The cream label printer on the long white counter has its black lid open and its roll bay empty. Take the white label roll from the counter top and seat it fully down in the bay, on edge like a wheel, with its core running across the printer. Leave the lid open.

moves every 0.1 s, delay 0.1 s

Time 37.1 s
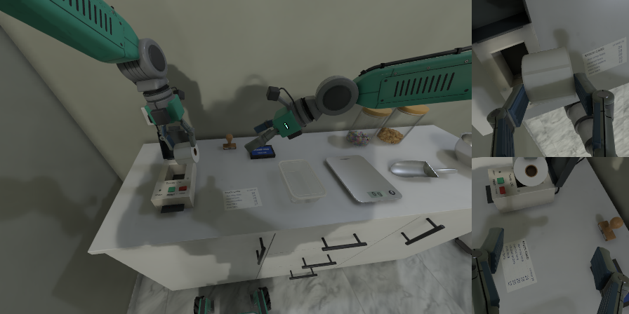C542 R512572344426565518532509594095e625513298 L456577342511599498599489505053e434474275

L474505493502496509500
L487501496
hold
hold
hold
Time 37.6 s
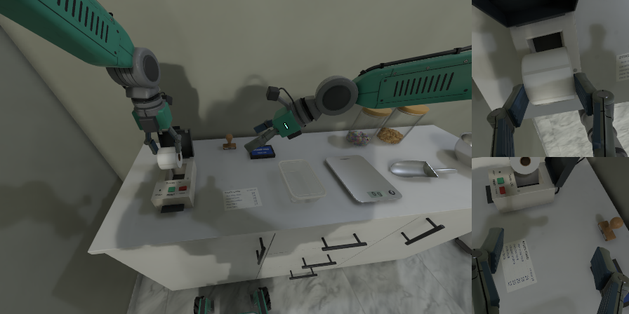C542 R512572344426565518532509594095e625513298 L448579340500600500599500510053e437473273

hold
hold
L500499498
hold
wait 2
L498506501
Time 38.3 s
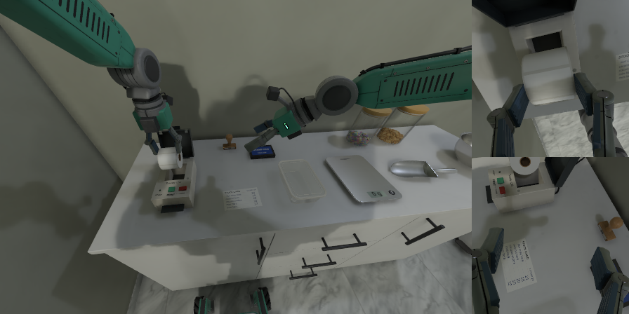C542 R512572344426565518532509594095e625513298 L448579340500600500599500510053e437473273

L497513503
L497518503
L498520501
L499521499
L499521498
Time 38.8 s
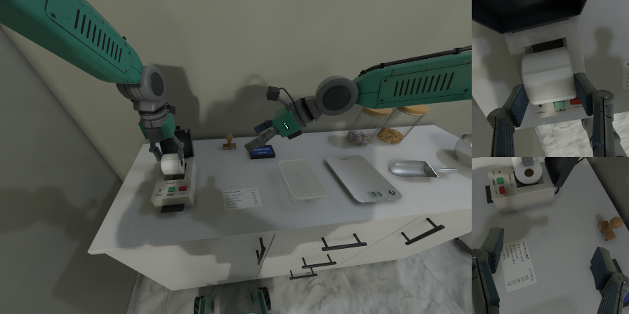C542 R512572344426565518532509594095e625513298 L448590342500600500599500510053e437478279

L499520498
L499519499
L499516499
L499513499
L499509498
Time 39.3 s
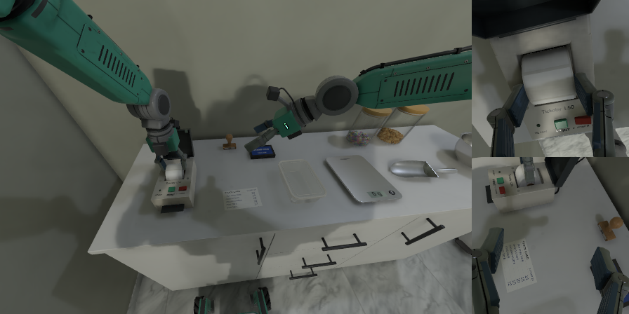C542 R512572344426565518532509594095e625512298 L448600342500600500599500510053e438483284

L499505498
L499502499
hold
hold
L500499499500500500526
hold
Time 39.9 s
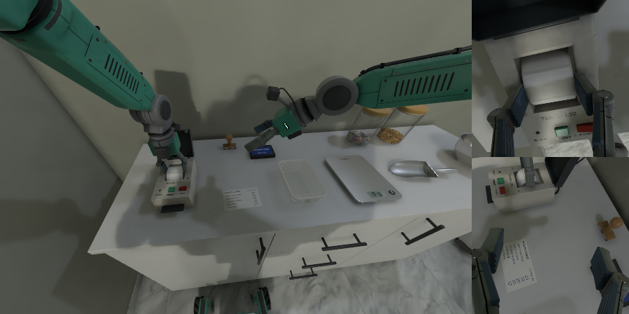C542 R512572344426565518532509594095e625513298 L447602342500600500599500510053e438485285

hold
hold
hold
hold
L499496498
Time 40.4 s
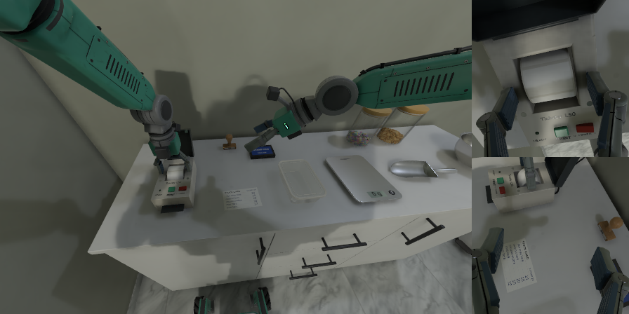C542 R512572344426565518532509594095e625513298 L448602342500600500599500510079e438485285

L499483497
L499468494
L500457489
L501454485
L501459484
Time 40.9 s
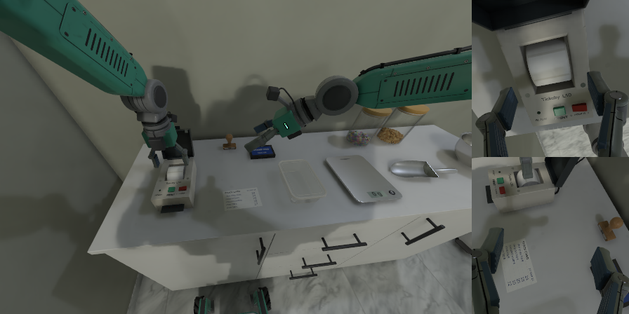C542 R512572344426565518532509594095e625513298 L448588339500600500599500510079e437474275

L500468486
L500482492
hold
hold
hold
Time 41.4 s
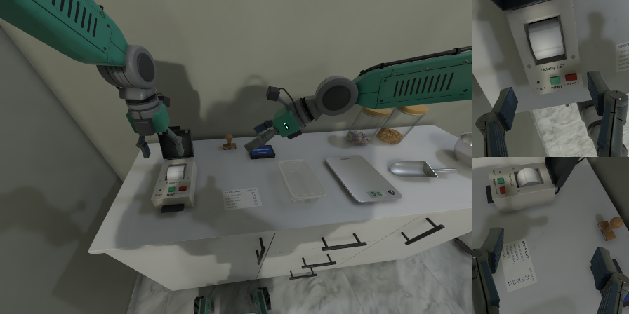C542 R512572344426565518532509594095e625513298 L448577334500600500599500510079e437469269

L499499498
hold
hold
hold
hold
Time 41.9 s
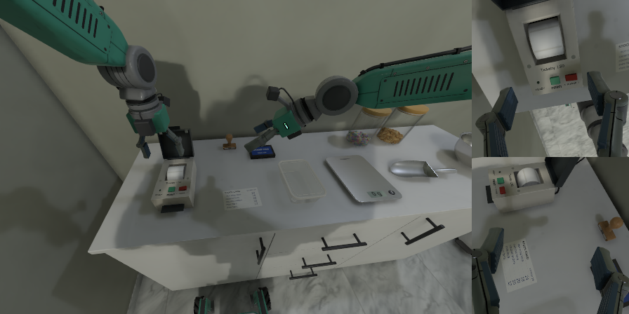C542 R512572344426565518532509594095e625513298 L448577334500600500599500510079e437469269

hold
hold
hold
hold
hold
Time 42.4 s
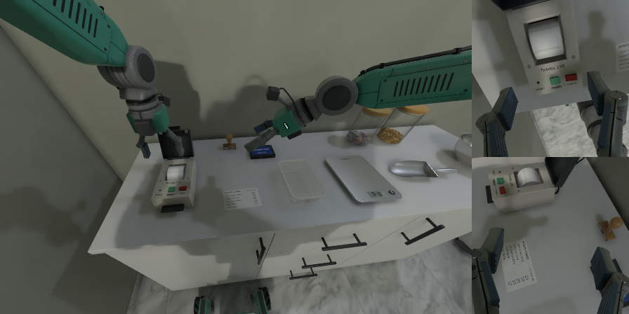C542 R512572344426565518532509594095e625513298 L448577334500600500599500510079e437469269

done
